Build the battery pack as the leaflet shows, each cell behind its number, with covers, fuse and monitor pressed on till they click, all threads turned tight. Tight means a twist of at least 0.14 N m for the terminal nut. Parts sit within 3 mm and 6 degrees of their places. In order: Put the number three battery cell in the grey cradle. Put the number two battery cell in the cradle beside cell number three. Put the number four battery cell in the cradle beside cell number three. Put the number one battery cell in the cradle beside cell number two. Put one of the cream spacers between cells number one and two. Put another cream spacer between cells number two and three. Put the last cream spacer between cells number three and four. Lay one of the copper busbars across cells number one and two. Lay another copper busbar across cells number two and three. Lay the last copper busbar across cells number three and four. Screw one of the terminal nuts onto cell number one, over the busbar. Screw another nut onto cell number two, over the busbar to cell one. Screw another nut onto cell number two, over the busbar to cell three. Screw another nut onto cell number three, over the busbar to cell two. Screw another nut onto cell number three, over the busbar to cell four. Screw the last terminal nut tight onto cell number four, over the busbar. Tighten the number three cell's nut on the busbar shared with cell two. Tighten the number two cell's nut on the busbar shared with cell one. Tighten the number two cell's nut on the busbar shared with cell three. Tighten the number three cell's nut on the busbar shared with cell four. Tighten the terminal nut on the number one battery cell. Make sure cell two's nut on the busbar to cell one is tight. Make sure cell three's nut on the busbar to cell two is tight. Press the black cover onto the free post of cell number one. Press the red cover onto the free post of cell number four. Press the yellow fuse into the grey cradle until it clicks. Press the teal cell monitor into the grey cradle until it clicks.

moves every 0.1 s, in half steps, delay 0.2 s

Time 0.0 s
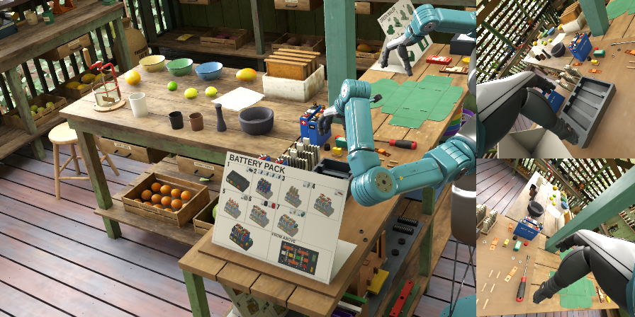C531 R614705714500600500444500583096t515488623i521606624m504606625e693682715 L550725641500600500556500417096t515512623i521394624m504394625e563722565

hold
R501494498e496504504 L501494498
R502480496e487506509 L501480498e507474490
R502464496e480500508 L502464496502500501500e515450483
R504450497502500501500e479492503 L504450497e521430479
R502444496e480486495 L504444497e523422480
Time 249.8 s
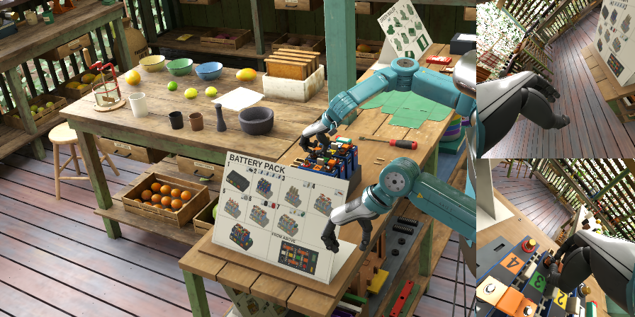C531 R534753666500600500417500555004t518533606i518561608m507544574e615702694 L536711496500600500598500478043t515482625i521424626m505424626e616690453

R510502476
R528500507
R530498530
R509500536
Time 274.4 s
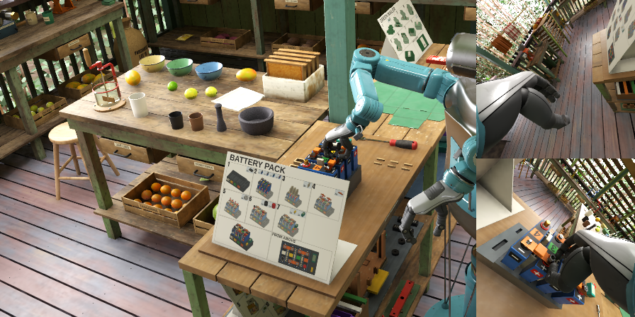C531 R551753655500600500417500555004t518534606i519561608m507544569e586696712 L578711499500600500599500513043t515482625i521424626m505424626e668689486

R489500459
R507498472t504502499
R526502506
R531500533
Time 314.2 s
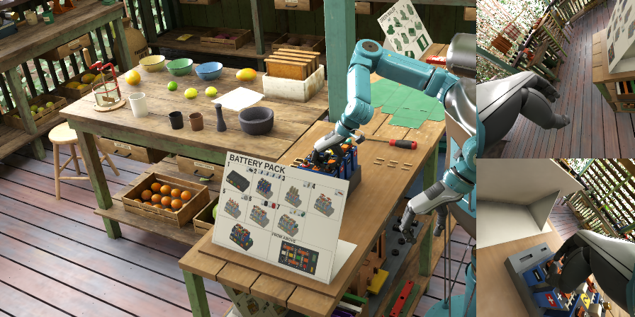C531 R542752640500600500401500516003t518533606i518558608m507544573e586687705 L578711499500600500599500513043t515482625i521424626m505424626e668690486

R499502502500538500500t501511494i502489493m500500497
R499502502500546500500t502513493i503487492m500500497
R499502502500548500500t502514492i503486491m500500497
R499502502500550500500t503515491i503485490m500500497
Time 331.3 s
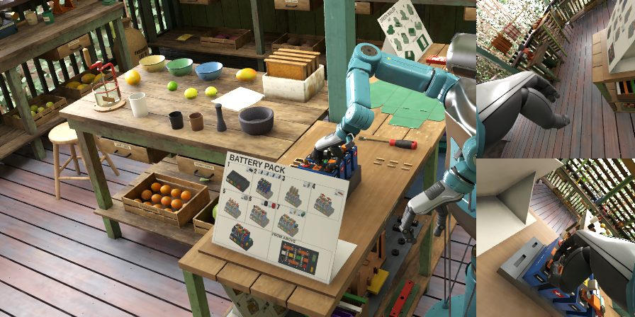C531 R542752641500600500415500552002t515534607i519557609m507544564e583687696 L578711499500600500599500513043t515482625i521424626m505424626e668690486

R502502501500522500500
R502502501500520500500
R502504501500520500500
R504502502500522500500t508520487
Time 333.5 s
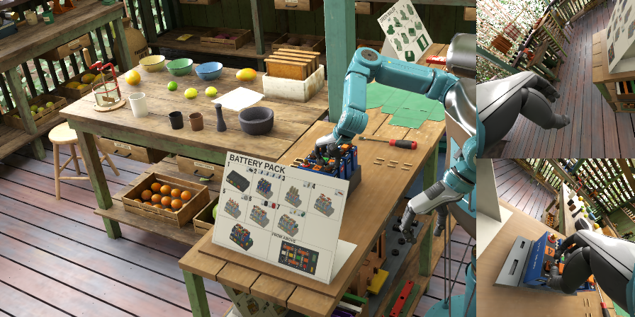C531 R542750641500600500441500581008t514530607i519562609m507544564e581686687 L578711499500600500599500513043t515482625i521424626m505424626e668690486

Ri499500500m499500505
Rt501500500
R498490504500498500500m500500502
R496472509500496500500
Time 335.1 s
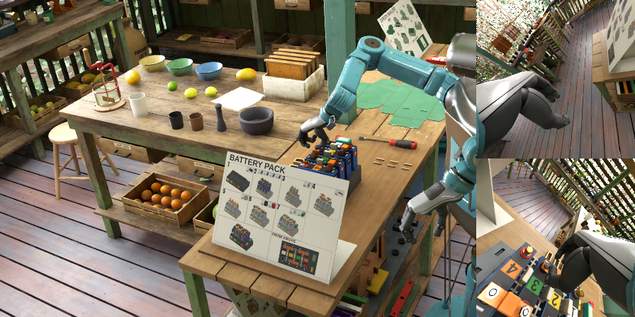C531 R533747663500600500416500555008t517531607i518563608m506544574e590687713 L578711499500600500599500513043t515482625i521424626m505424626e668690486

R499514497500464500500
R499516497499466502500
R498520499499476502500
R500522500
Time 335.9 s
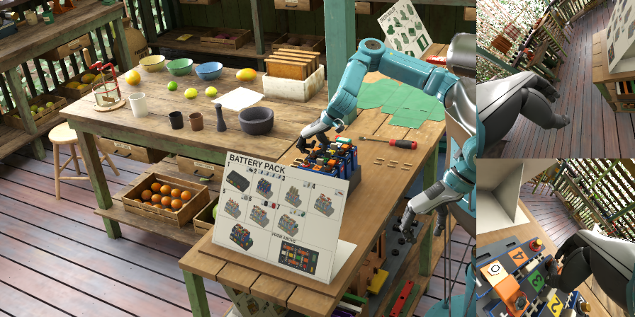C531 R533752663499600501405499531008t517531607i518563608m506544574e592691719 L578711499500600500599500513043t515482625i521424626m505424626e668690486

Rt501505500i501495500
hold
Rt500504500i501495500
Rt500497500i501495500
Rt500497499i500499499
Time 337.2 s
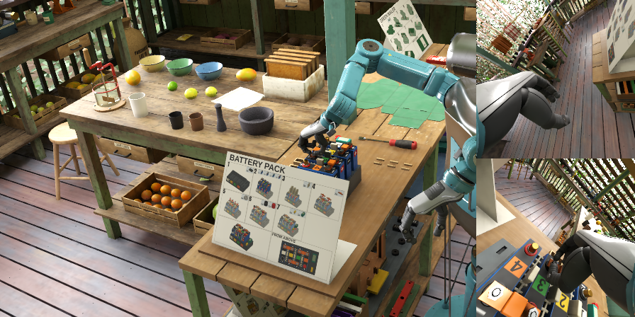C531 R533752663499600500419499558002t517534606i519558608m506544571e589689712 L578711499500600500599500513043t515482625i521424626m505424626e668689486

R503502499500548500500
R503502499500540500500e487498467
R503502499500526500500t501507496i501491495m500500499
R503502499500514500500
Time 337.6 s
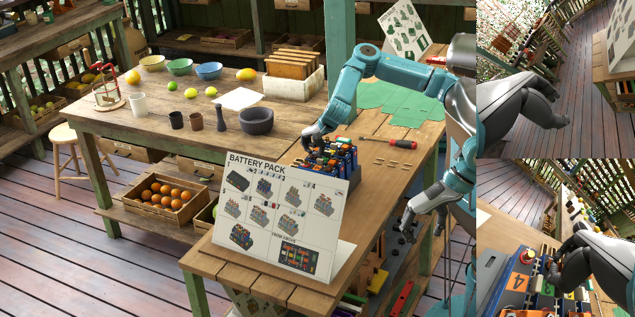C531 R533752663499600500443499582002t517534606i519558608m506544569e585690705 L578711499500600500599500513043t515482625i521424626m505424626e668689486

Rt502509496i502490495m500500499
hold
Rt502510495i502489494m500500499
hold
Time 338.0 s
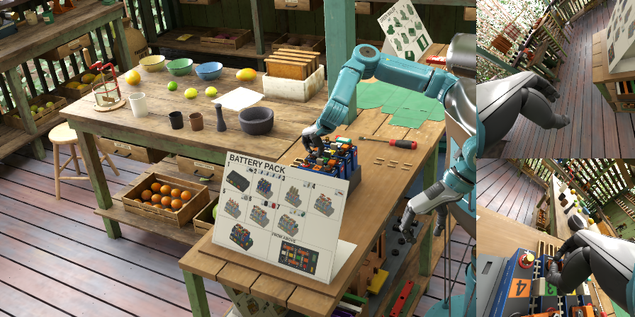C531 R533752663499600500450499587002t517534606i518558608m506544568e584689701 L578711499500600500599500513043t515482625i521424626m505424626e668690486

Rt502508496i502491495
R501502498t501503499i501497499
Rt500499500i500501500m500500501
R499500497t500498500
Rt500497501i500502500
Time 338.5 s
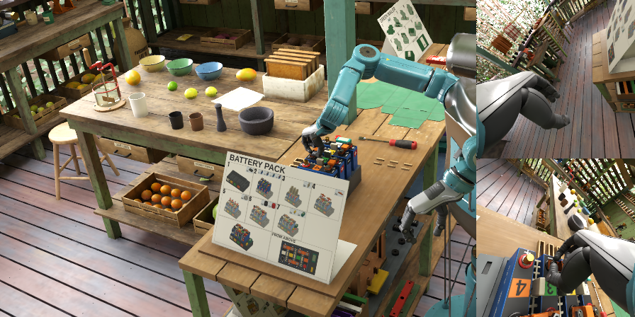C531 R533752663499600500450499587002t517534606i519558608m506544567e584689701 L578711499500600500599500513043t515482625i521424626m505424626e668690486

R500494500t500497500i500503500
R500490500
R499486502t500499500i499503500m500500502
R500484500m500500504
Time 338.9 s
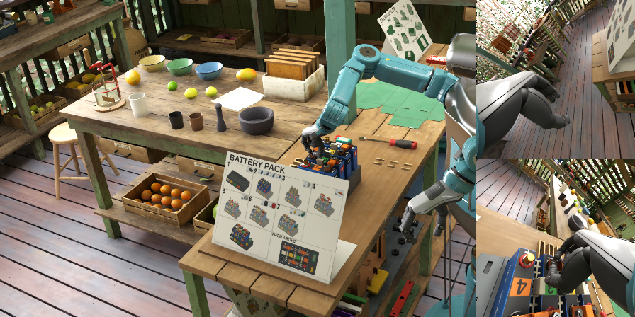C531 R533752663499600500450499587006t517531606i519561608m506544568e584689701 L578711499500600500599500513043t515482625i521424626m505424626e668690486

R500488500m500500504
Rt500501500
Rm500500502
hold
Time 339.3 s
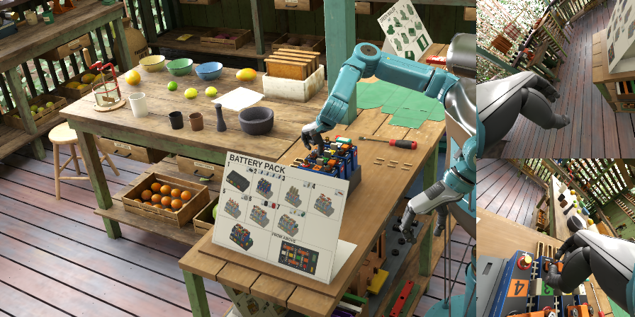C531 R533749663499600500450499587008t517531607i518563608m506544572e584688701 L578711499500600500599500513043t515482625i521424626m505424626e668690486

hold
R500500500500484500500m500500501
R500500500501466498500
R500500500501446498500
R499500502500432500500e527500558
R499500502498422499500
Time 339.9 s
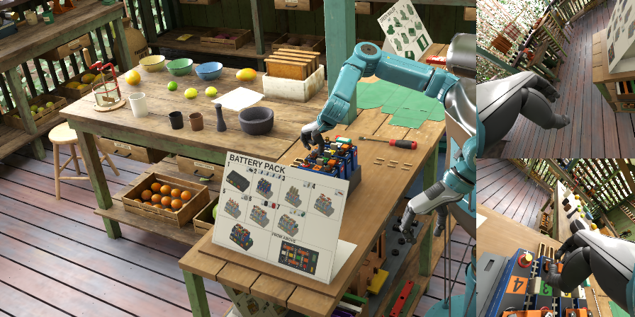C531 R533749663500600501441499581007t517532606i518563608m506543574e585688704 L578711499500600500599500513043t515482625i521424626m505424626e668690486

R500500500498420499500
R500502500500432500500e530512553
R500504500500450500500
R500512500500472500500
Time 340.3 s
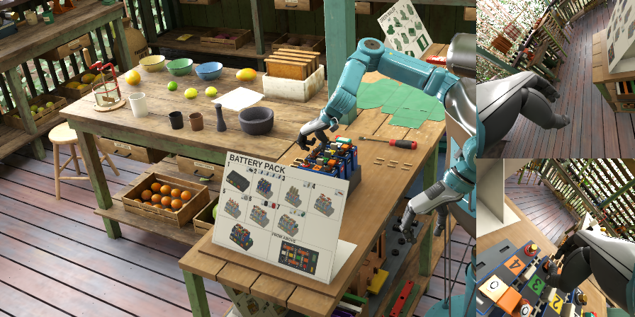C531 R533749663500600500408500540007t517532606i518563608m506543574e591690716 L578711499500600500599500513043t515482625i521424626m505424626e668690486

R500520500498488499500
R500518500
hold
hold
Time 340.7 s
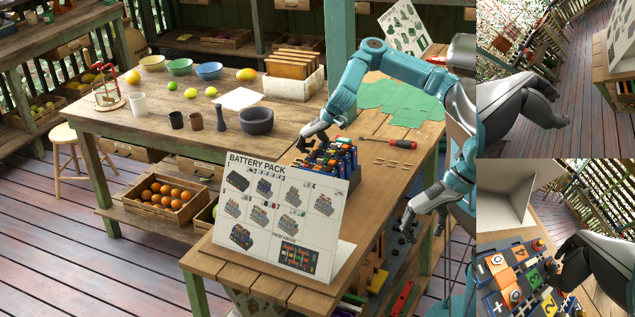C531 R533751663500600501401500516007t517532606i518563608m506543574e594692722 L578711499500600500599500513043t515482625i521424626m505424626e668690486

hold
Rt500504500i501494499
hold
Rt500504500
Rt500498500i500499500
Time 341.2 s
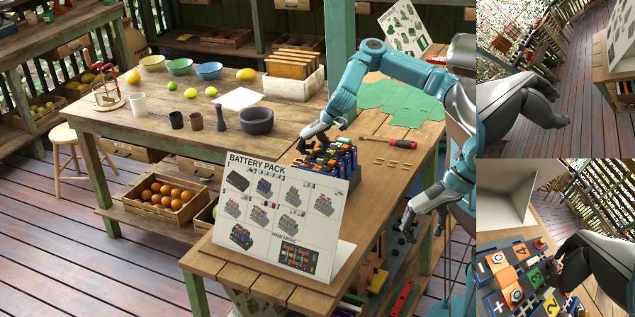C531 R533752663500600500401500516005t517532606i518562608m506543574e594692722 L578711499500600500599500513043t515482625i521424626m505424626e668690486

Rt501505496i501493496m500500499
Rt502513492i503486491m500500497
Rt503519489i504482488
Rm500500497
R500500500500510500500t502520488i504481487m500500497
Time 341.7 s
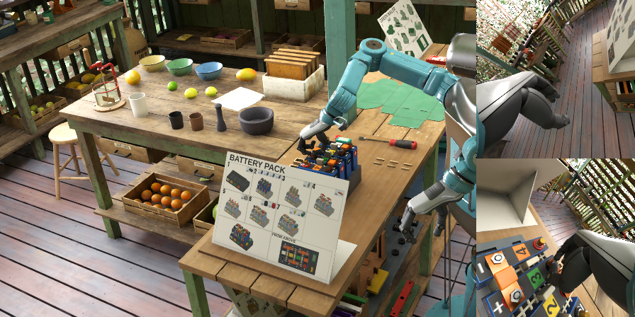C531 R533752663500600500401500516002t517534606i518559608m506543572e594692722 L578711499500600500599500513043t515482625i521424626m505424626e668690486

R500502500500530500500m500500497
R500502500502544501500m500500497
R500502500502548501500e478488460
R500502500500548500500t504520488i504480487m500500497
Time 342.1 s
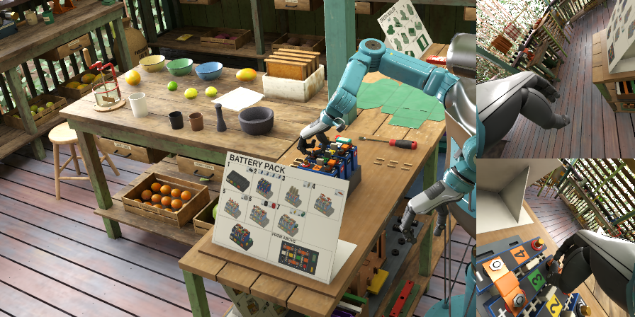C531 R533752663500600500404500529002t517534606i519559608m506543568e593692720 L578711499500600500599500513043t515482625i521424626m505424626e668690486

R499502502500550500500
R501502503500550500500m500500497
R501502503500548500500e481494457
R501502503500540500500
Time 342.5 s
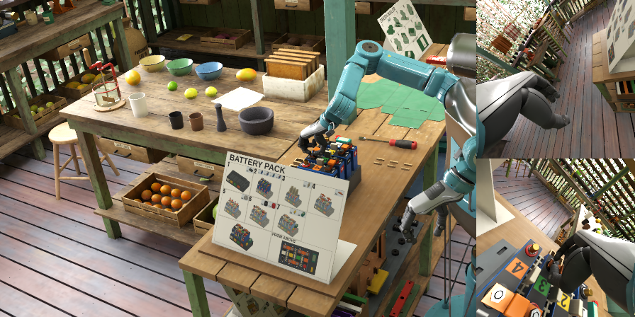C531 R532752663500600500420500560002t515534607i518559609m506544565e588690712 L578711499500600500599500513043t515482625i521424626m505424626e668690486

R504502502501526498500t507520487m500501499
R504502502501514498500
hold
hold
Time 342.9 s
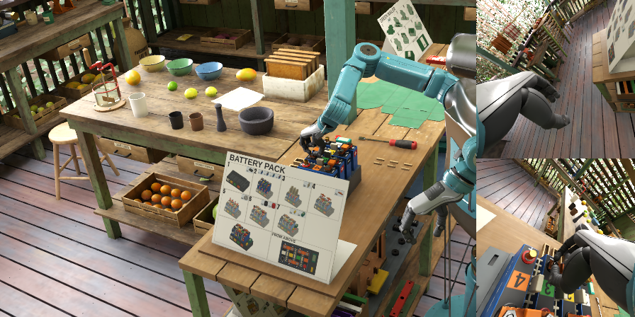C531 R532752662500600500437500577002t513534607i518558609m506544563e585689705 L578711499500600500599500513043t515482625i521424626m505424626e668690486

Rt506516491i503485491
R502502501t502506497i501494497
Rt500499500i500501500
R502500501t500498500
R502496501t500497500i499503500
R500490500t500497500
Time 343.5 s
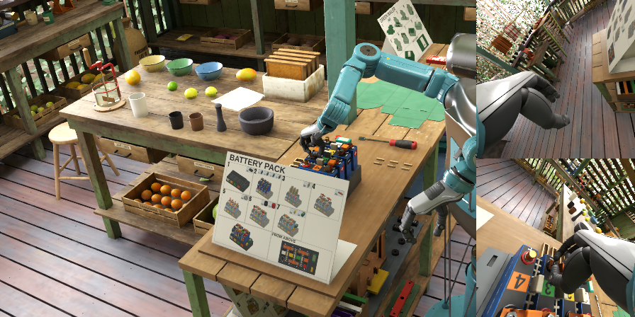C531 R532752663501600500438500578003t513534607i519558608m506544563e585690704 L578711499500600500599500513043t515482625i521424626m505424626e668690486

R498484499t502499500i500504500m500499505
R500484500t503500500m500499507
R500488500t503501500i500501499m500499507
Rt502500500m500500506
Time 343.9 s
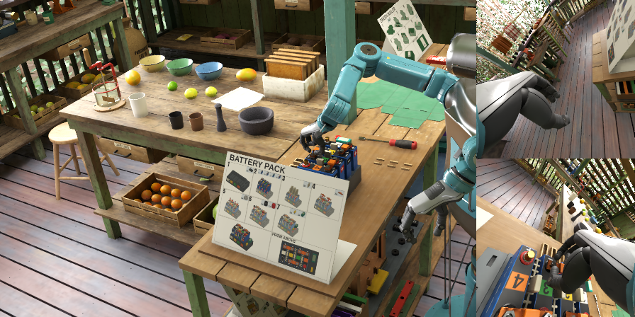C531 R532750663501600500438500578007t514531607i518562609m506544564e585689704 L578711499500600500599500513043t515482625i521424626m505424626e668690486

hold
Rt501500500m500500503
hold
R500502500500490500500
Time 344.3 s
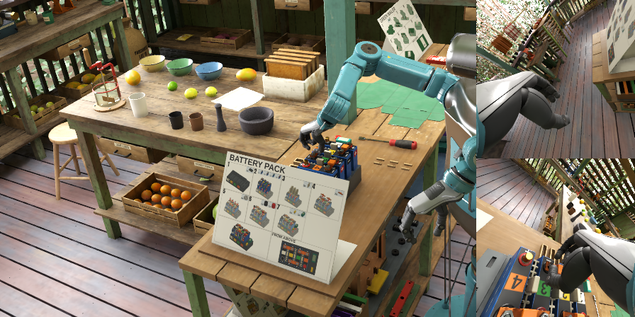C531 R532749663501600500438500578007t517531607i518563608m506543573e585688705 L578711499500600500599500513043t515482625i521424626m505424626e668690486

R500502500500474500500
R501500503499456502500
R502500501499438502500e528502556
R502500501500432500500
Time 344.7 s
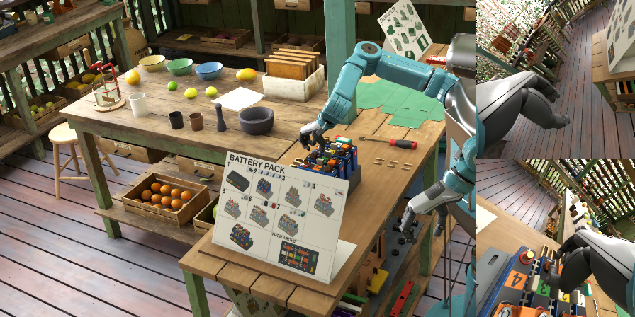C531 R532749663501600500431500573007t517531607i518563608m506543574e586689706 L578711499500600500599500513043t515482625i521424626m505424626e668690486

R502502501500438500500
R500508500500456500500
R500518500500478500500
R500520500
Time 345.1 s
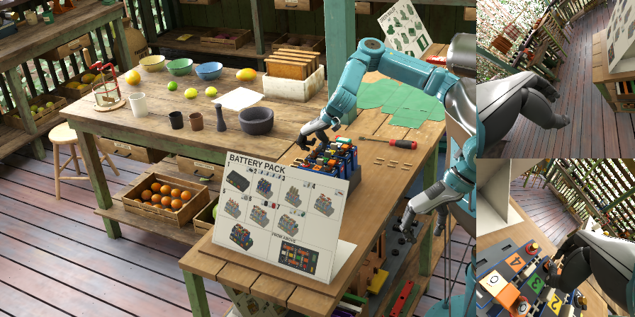C531 R533749663500600501407500537007t517531607i518563608m506543574e591690717 L578711499500600500599500513043t515482625i521424626m505424626e668690486

hold
hold
hold
Rt500503500i500497500
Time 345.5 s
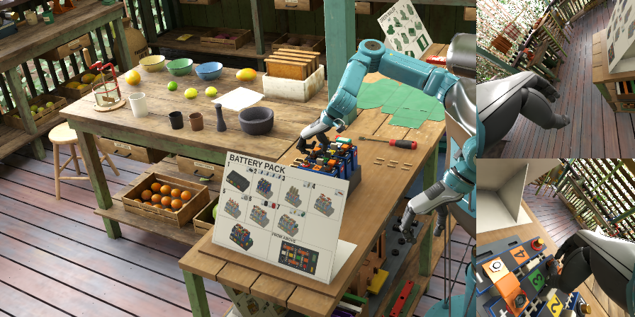C531 R533752663500600501404500527007t517531607i518563608m506543574e592692720 L578711499500600500599500513043t515482625i521424626m505424626e668690486

Rt500505500i500495500
hold
Ri501495500
Rt500498500i500499500
Rt501501498i501497498m500501499
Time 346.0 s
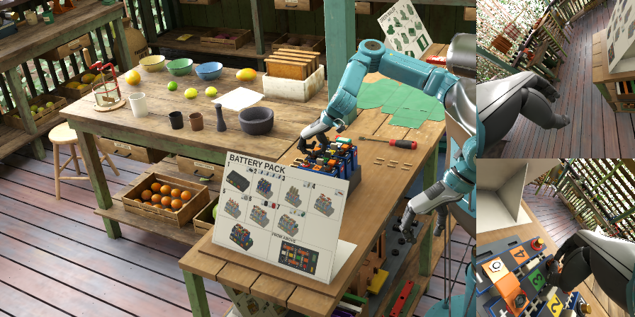C531 R533752663500600500404500527002t517534607i518559608m506543574e592692720 L578711499500600500599500513043t515482625i521424626m505424626e668690486

R500502500t501503498i501496498m500501498
R500502500500506500500
R500502500499516502500i500495498m500500498
R500502500500520500500t500504498e493488483
R500502500500520500500t501505498i501494498m500500498
